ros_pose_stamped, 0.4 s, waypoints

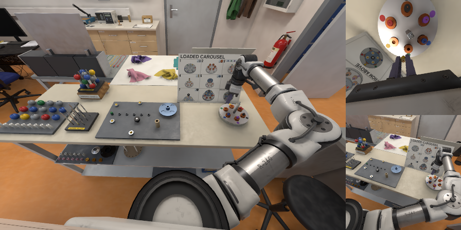R 790 -279 88, 0 1 -100, -95 31 0, 13. Base. Camera 248 6 545, 66 5 -75, 8 -100 0
pose: {position: {x: 0.7903, y: -0.2793, z: 0.0880}, orientation: {x: -0.587, y: 0.810, z: 0.003, w: 0.001}}
gripper: {position: 0.0126}
base: {forward: 0.0000, left: 0.0000, turn_left: 0.000}

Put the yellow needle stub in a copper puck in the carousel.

pose: {position: {x: 0.7971, y: -0.3215, z: 0.0680}, orientation: {x: -0.587, y: 0.810, z: 0.000, w: 0.001}}
gripper: {position: 0.0000}
base: {forward: -0.0001, left: -0.0002, turn_left: 0.000}
